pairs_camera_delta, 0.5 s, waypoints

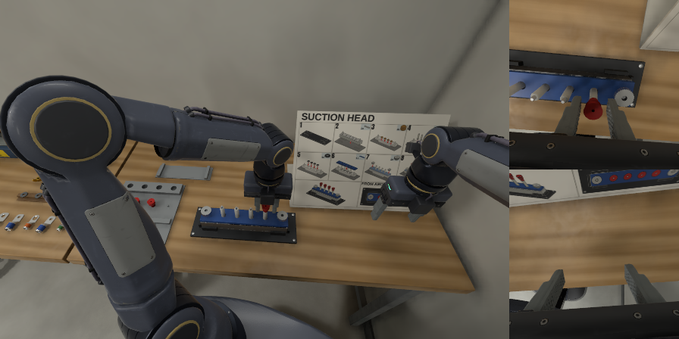R 338 111 561, 0 67 74, 100 4 -4, 79. L 31 102 623, -1 67 74, 100 6 -4, 33. Base. Camera 632, 0 -67 -74

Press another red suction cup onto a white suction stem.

R: position x=-1 y=+0 z=+0 | L: position x=-1 y=-19 z=-20 rotation rx=+0.1 ry=+0.2 rz=-0.2 grip=-6
